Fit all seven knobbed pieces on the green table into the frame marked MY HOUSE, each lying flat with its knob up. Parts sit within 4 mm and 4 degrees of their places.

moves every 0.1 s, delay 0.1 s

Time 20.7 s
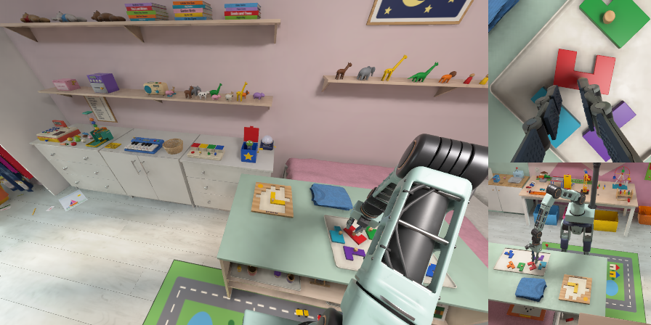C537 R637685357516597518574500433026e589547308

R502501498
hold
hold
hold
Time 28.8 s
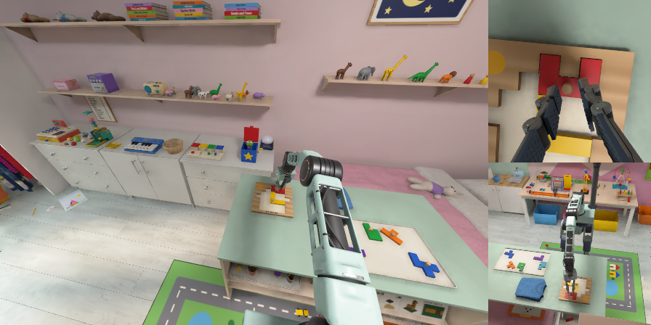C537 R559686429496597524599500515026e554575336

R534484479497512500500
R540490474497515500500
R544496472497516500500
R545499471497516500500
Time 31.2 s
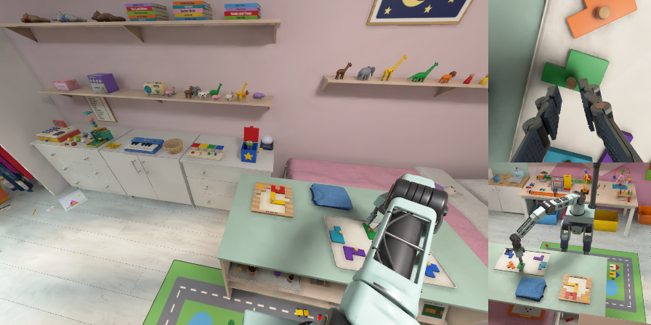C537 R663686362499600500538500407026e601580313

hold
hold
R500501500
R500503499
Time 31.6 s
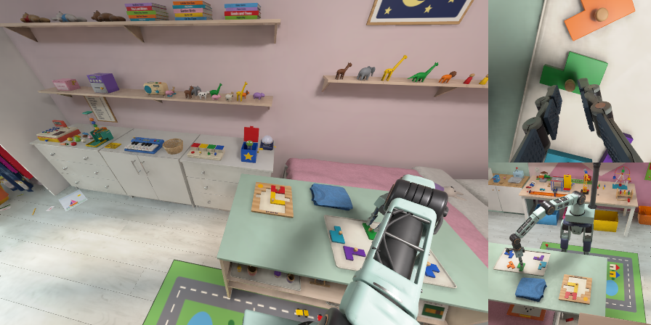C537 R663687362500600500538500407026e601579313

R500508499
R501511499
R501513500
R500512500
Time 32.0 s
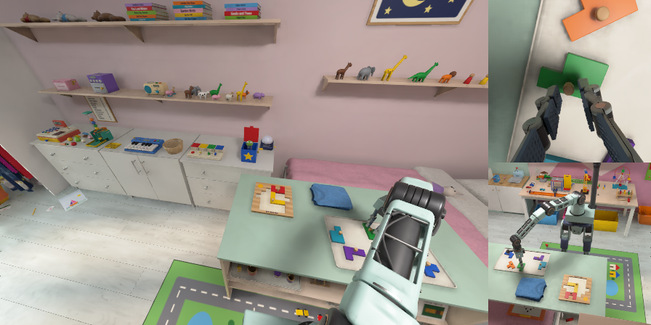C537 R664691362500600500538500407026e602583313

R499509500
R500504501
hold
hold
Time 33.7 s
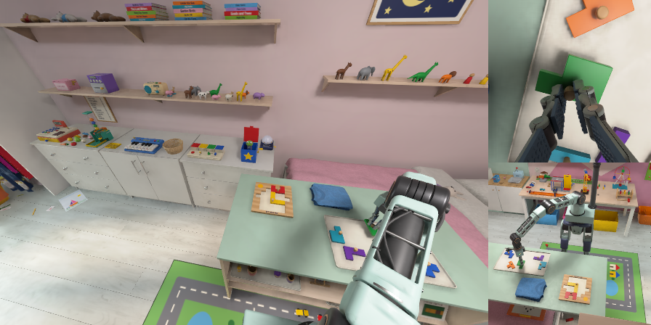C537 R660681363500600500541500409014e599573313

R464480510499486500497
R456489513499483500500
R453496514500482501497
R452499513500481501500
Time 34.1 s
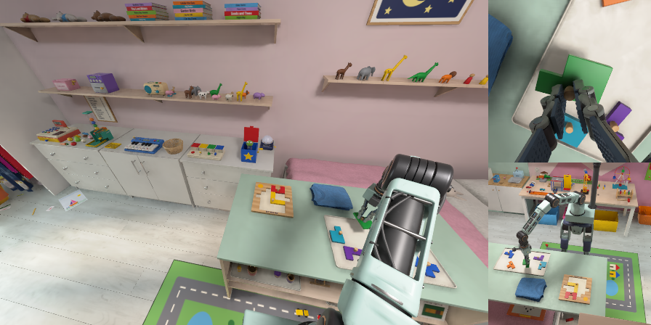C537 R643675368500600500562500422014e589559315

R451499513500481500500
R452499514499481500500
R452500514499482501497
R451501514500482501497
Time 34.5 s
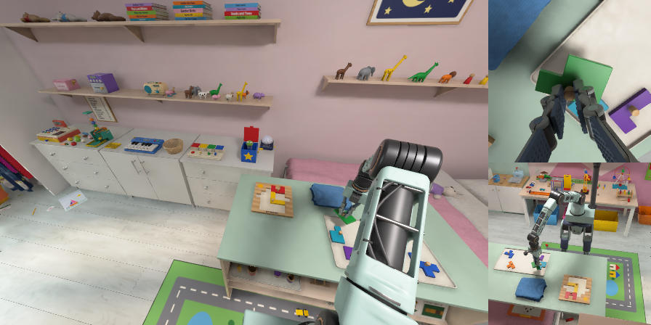C537 R621675374500600500582499442014e580552318

R452500514500481500500
R452499513500481500500
R453500513500482501497
R451500514500481501497
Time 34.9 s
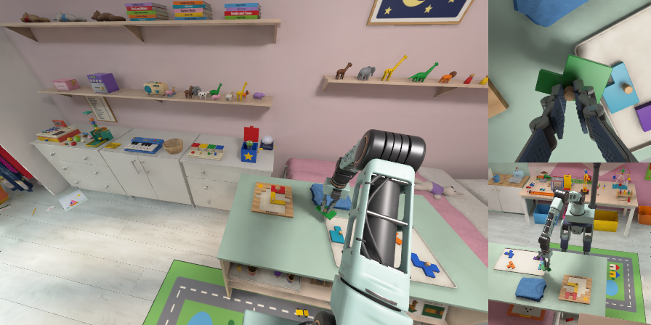C537 R600675380500600500595500468014e571548320

R452500514500481500500
R452500514500482500497
R451500513499481501500
R451500514500481501497
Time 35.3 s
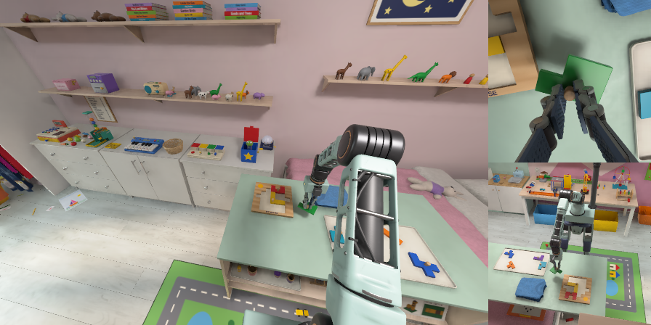C537 R579675387500600500600500496014e562547323

R453502513500482500497
R452506513500482500500
R455511513500482500500
R460518512501484501500
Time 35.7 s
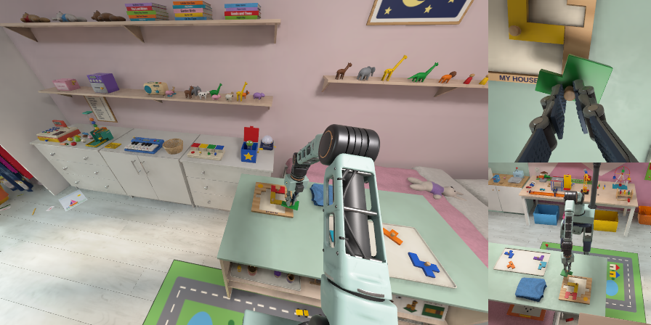C537 R558678392500600499597500524014e553550327

R470522509501488500500
R482521505500493500500
R491517502500497500500
R498512500
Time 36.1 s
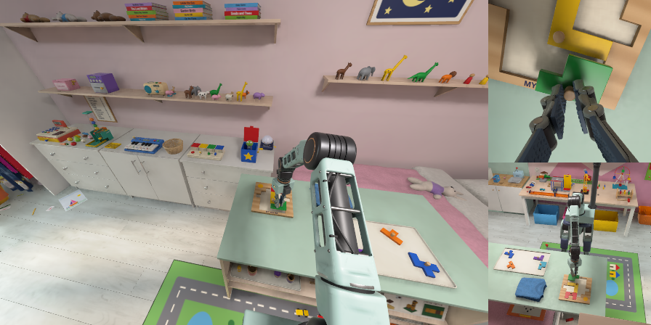C537 R549687395501600499593500536014e549557331

R500506500
hold
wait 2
R500500500500500500497
R499502501
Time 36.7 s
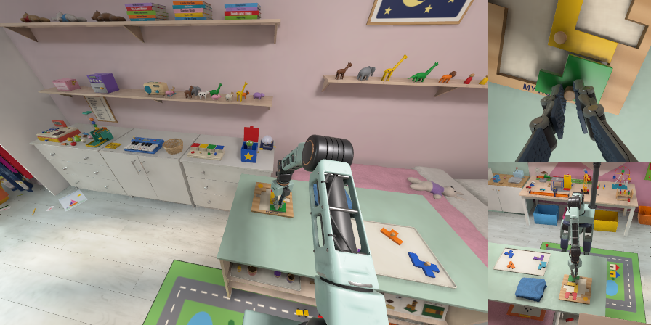C537 R549688395500600500593500536014e549558331

R499504501
R500505500
R500505500
R500505500
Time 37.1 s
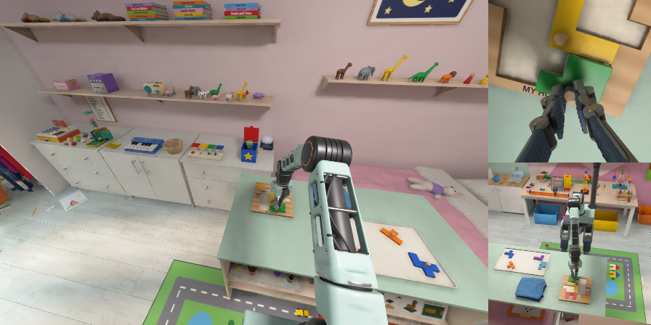C537 R549690395500600500593500536014e549560332

R500505500
R501505500
R501504500
R500504499500499500500
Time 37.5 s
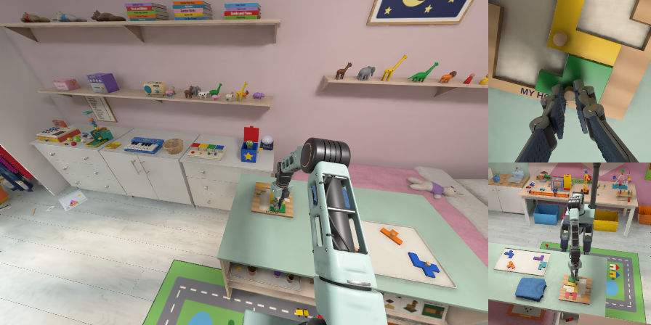C537 R549692395500600500593500536014e549561333

hold
R500501500
R500500500500500500497
R500500500500500500497
R500500500500500500497
R500500500500500500497
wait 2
R500500500500500500512
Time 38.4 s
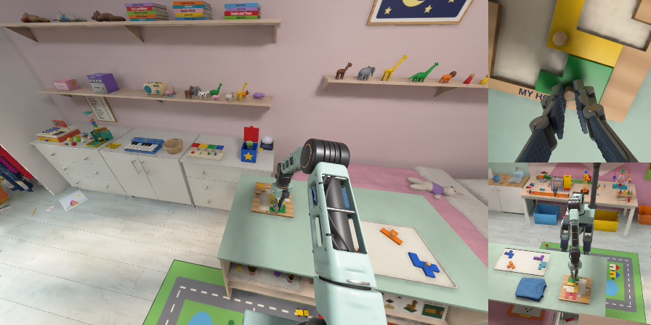C537 R549693395500600500593500536014e550561333

hold
hold
hold
hold
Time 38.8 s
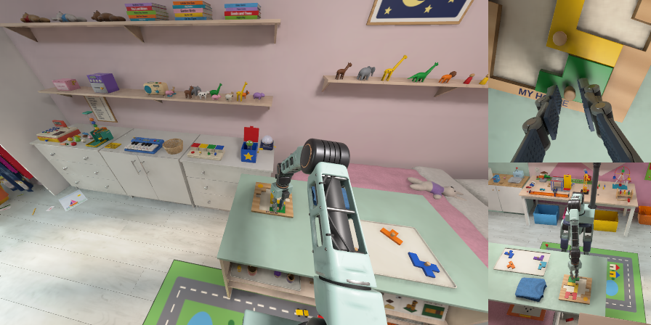C537 R549693395500600500593500536026e550561333

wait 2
R500499500
R501495500
R501489500
R505484497
R511482492500501500500
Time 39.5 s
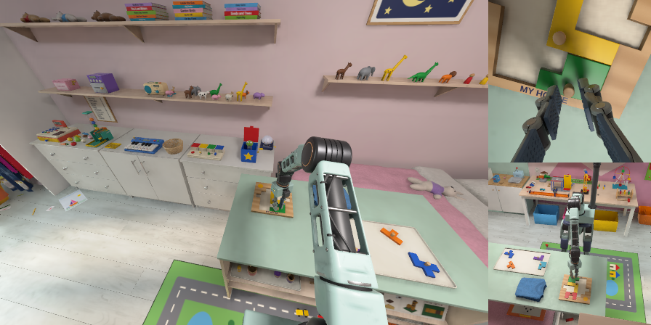C537 R550689395500600500593500536026e550558331

R521482485
R531485478500502500500
R537490474
R541494471499502500500
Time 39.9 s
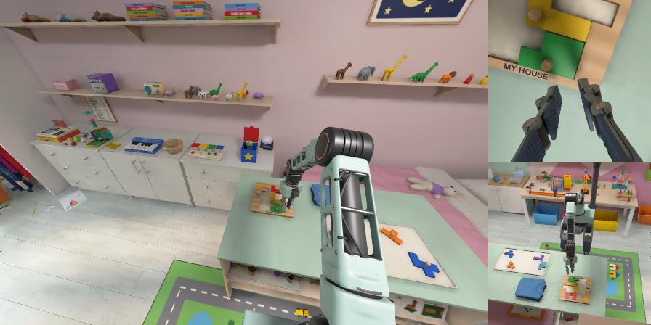C537 R562682386501600500594499534026e557549325

R542498471499502500500
R543500470500502500500e529491483
R543500470500502500500
R543499470500502500500
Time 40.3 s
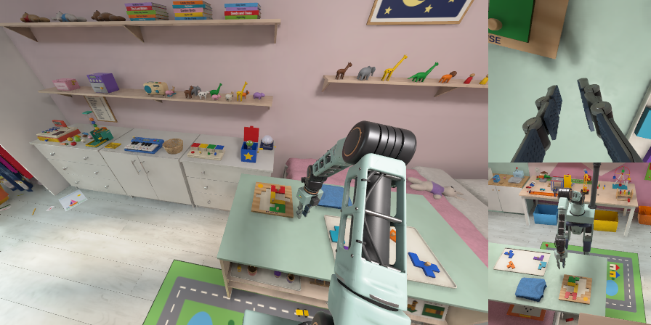C537 R581681373500600500595500531026e569544318

R541500471499502500500
R543500470499502500500
R543500470500502500500
R542501470500502500500
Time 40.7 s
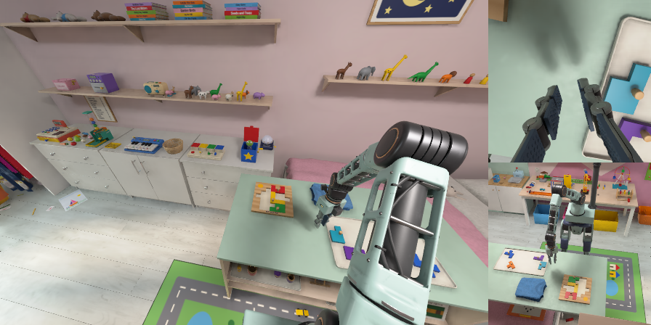C537 R600681359500600500596500528026e580542310

R542502471500502500500
R543504471500502500500
R541506471500502500500
R540507472499502499500
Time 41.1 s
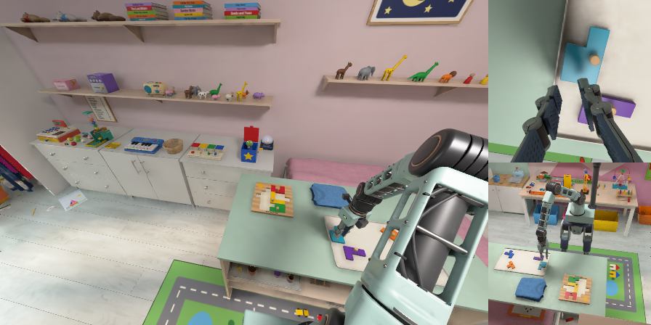C537 R618683346499600500597500525026e591543301

R534508476499502499500
R526507482
R516505489
R508503495
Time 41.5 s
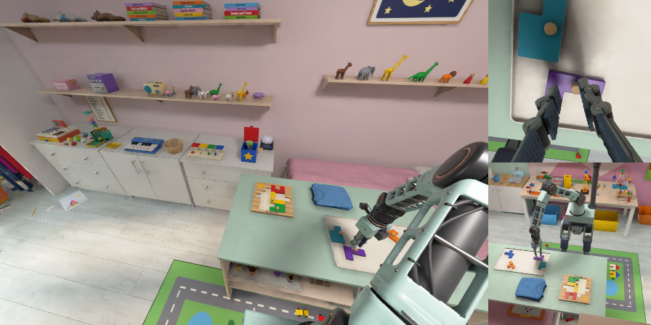C537 R630686338500600500597500524026e598546297

hold
hold
R500500500
hold
hold
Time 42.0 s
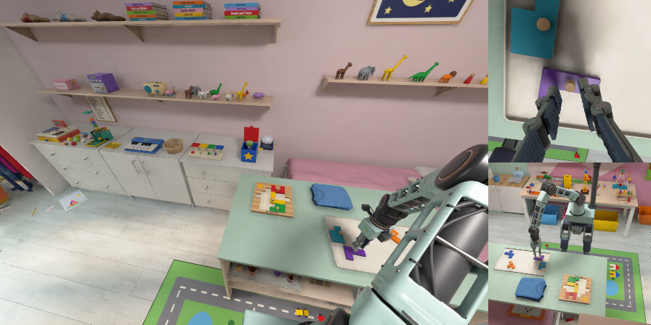C537 R631686338500600500597500524026e598546297

R500501500
R501503500
R501507500
R501511499
R500513499
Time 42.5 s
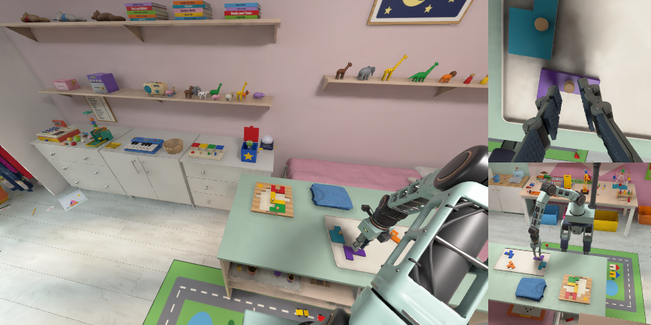C537 R631688338500600500597500524026e599548298

R500512500
R500508500
R500504500
hold
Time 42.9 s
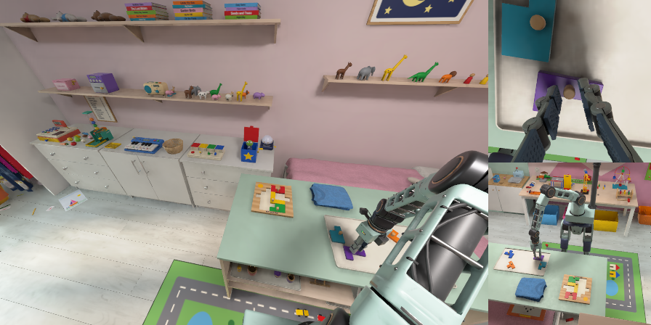C537 R631693337500600499597500524026e600551299

hold
R500500500500501500485
hold
hold
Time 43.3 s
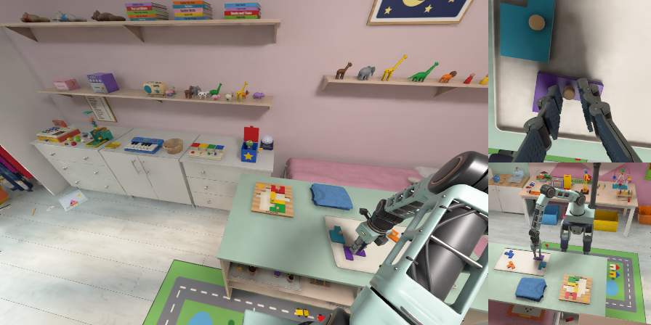C537 R631693337500600500597500523015e600551299

hold
hold
R500500501500499500496
hold
R500500500
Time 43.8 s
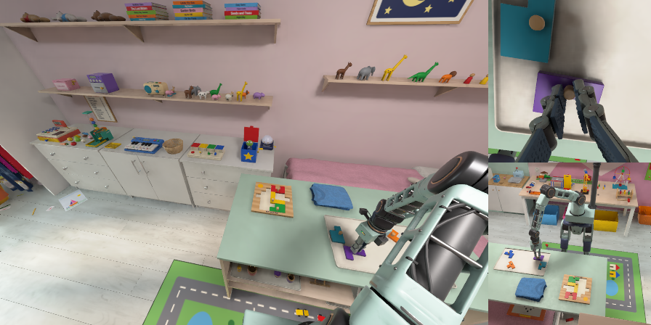C537 R631693337500600500597500524014e600551299

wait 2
R500498500
R500495500
R500486500
R499478501500501500500
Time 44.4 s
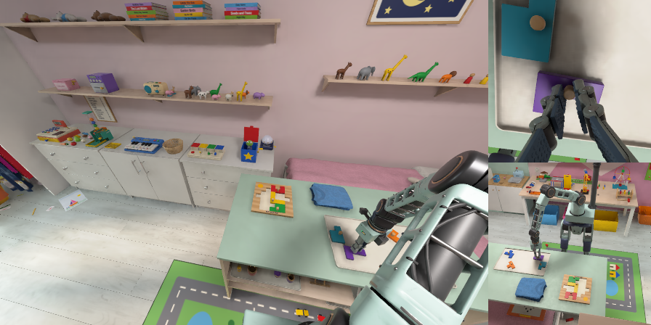C537 R631691337500600499597500524014e599549298

R494471504500503500500
R488468508500505501500
R478472517500509500500
R468480524500514500500
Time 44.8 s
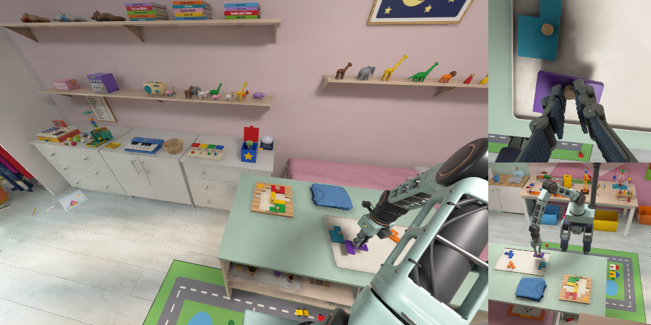C537 R627679340500600500598500518014e592540297

R461489529499517500500
R459496531499518501500
R458499532500518500500
R457500532500518500500
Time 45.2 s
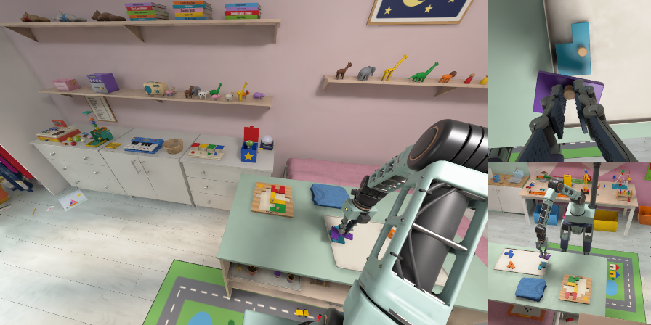C537 R610674353500600499600500492014e579537306

R458500532500518500500
R458500532501518500500
R457500532501519500500
R457500532500519500500
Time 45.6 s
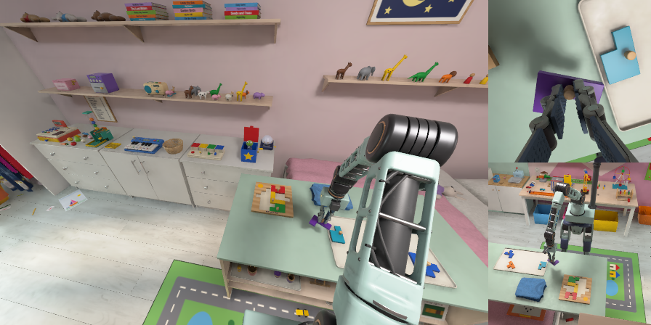C537 R591674367500600500594500465014e565539315

R458500532500518501500
R458501532501518500500
R458500532501519500500
R457500532500519500500
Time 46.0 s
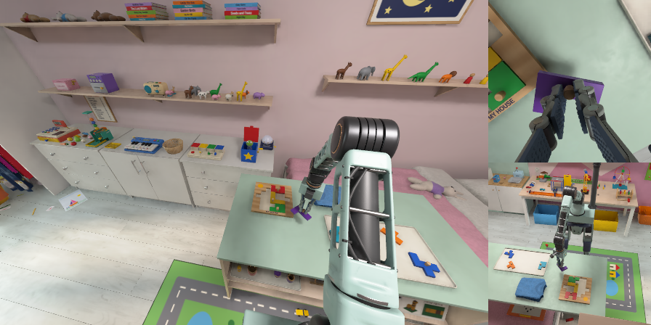C537 R573675382500600500580500440014e552544323

R458500532500519500500
R457501532501519500500
R457501533501518500500
R457502532501518500500
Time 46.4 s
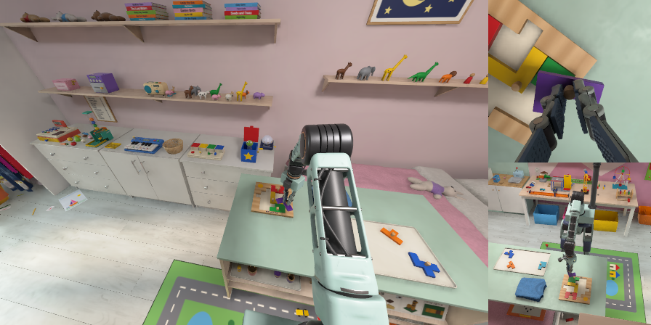C537 R554675396500600500560500420014e539552329

R459506531501518500500
R460511531501518500500
R466519526501515501500
R474523520501511501500
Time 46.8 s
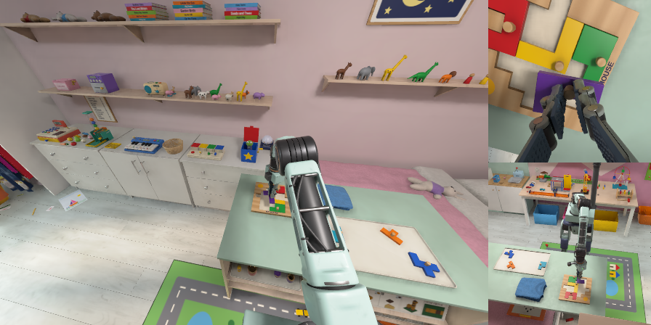C537 R536678409500600500536500407014e529566335

R485521512501507501500
R493518506501504500500
R498512503
R500506500500500500500
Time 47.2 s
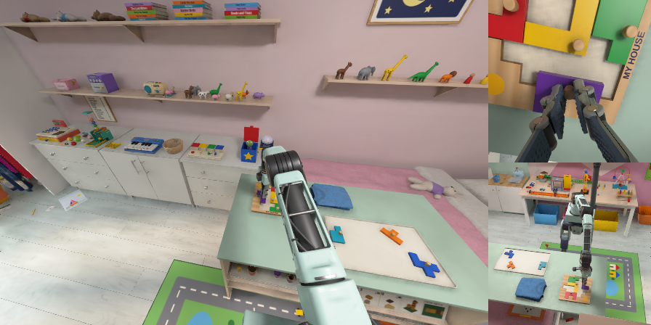C537 R530687414500600500527500404014e527575337

hold
hold
hold
R500501500
R499502499
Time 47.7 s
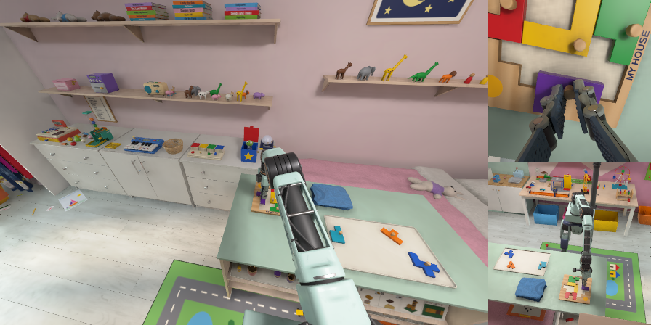C537 R530688414500600500528500404014e527575337

R499503499
R499504500
R500506500
R500506500
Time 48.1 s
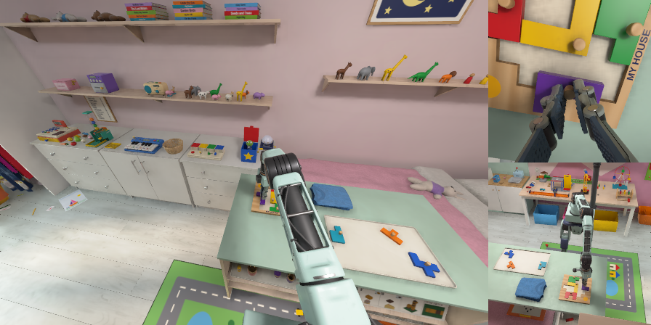C537 R530689414500600500528500404014e526577337

R500505500
R500504500
R499504500
R499504501
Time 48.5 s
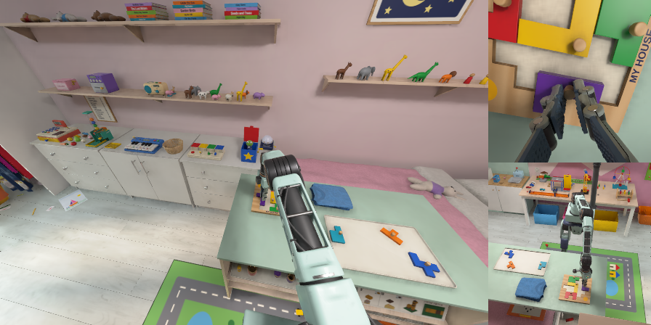C537 R530692414500600500528500404014e526578338

hold
R500501500
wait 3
R500501499500500500512
hold
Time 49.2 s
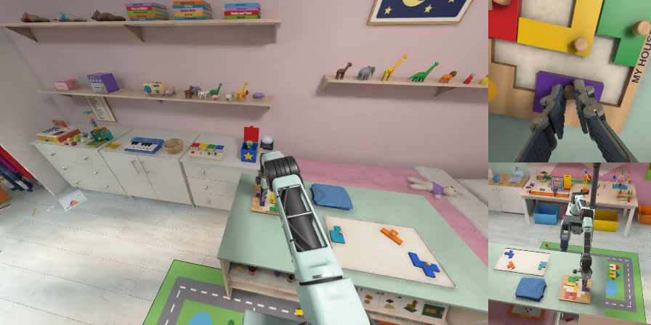C537 R529692414500600500528500404014e526579338

hold
hold
hold
R500498500
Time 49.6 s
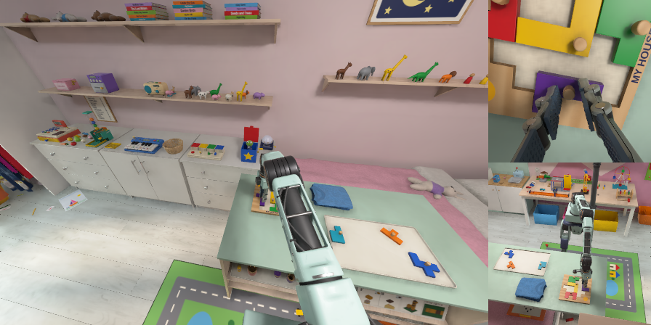C537 R529693414500600500528500404026e526579338

R500495500
R501488500
R504482499
R512476494
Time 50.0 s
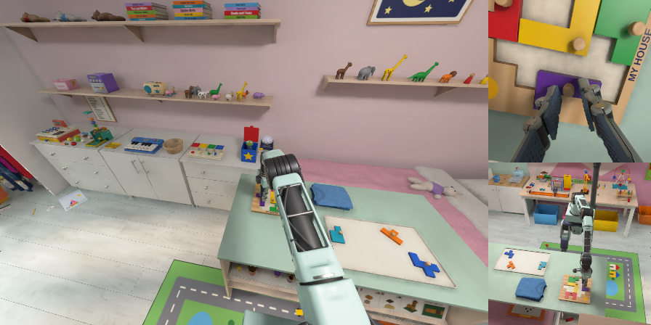C537 R530688414500600500528500404026e527575337

R521475488
R533478483500500499500
R542485478
R548492475
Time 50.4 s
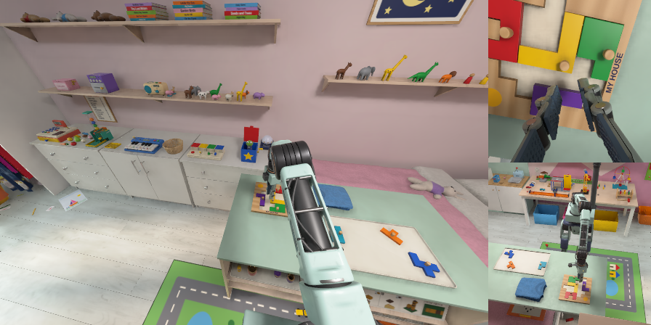C537 R544679406501600501528501404026e532561333

R548497474500501499500
R548500474500501498500
R548500474
R548500474499500499500
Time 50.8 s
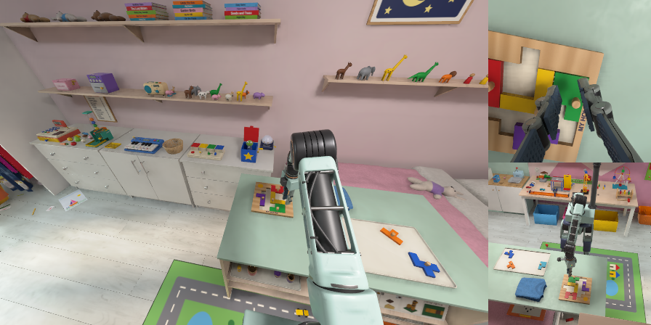C537 R565678395502600501527501404026e542552329

R550500474500500498500
R548500474
R549499474
R549500474500501498500
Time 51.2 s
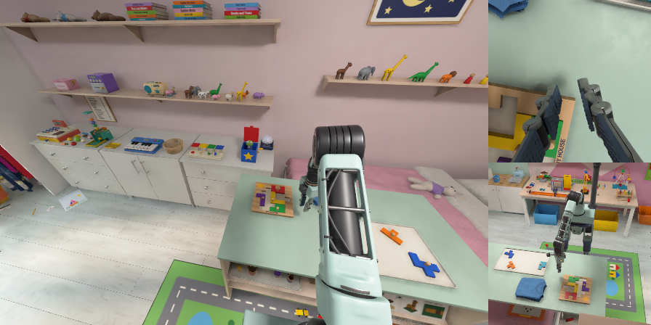C537 R586678383503600502527501404026e554548326

R549500474
R548500474
R550500473500500499500
R549500475500500498500
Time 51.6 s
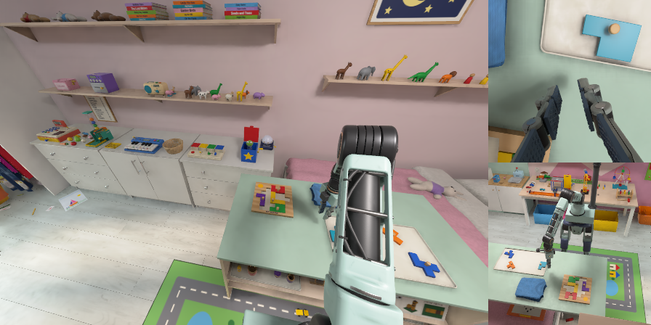C537 R608678371505600502526501403026e565546321

R548500475
R548500474
R549500474500501499500
R549500474500501498500
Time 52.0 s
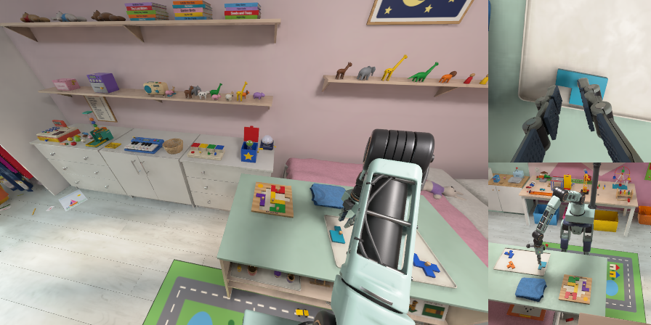C537 R629678360507600502525500403026e578547316

R548500475500500498500
R549500474
R549500474501500498500
R548500474
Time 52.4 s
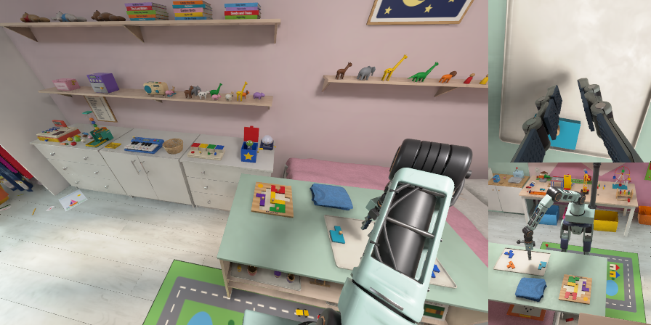C537 R651678348509600502525500403026e590551309

R548500475
R549500474500501498500
R548501474
R548503474
